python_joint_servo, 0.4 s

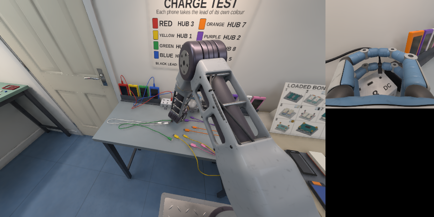R joints -22 59 107 57 -83 79, 951 48 948, 83 -56 1, -56 -83 0, 0, tips 19 -7 130, 18 3 130, -18 11 130, -18 -11 130. Torso joints 438. Base. Head 9 42. Camera 281 203 1415, 73 11 -67, 15 -99 0
arm.servo_j([-0.381, 1.030, 1.876, 0.990, -1.455, 1.372])
arm.gripper.move(0.000)
arm.move_thumb(0.019, -0.007, 0.130)
arm.move_index(0.018, 0.003, 0.130)
arm.move_middle(-0.018, 0.011, 0.130)
arm.move_ring(-0.018, -0.011, 0.130)
torso.move(0.438)
base.move(0.000, 0.000, 0.000)
head.move(0.151, 0.740)

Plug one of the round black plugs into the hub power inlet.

arm.servo_j([-0.381, 1.058, 1.866, 0.986, -1.483, 1.393])
arm.move_thumb(0.019, 0.007, 0.120)
arm.move_index(0.018, -0.018, 0.114)
arm.move_middle(-0.018, -0.011, 0.116)
arm.move_ring(-0.018, 0.011, 0.115)
head.move(0.150, 0.740)
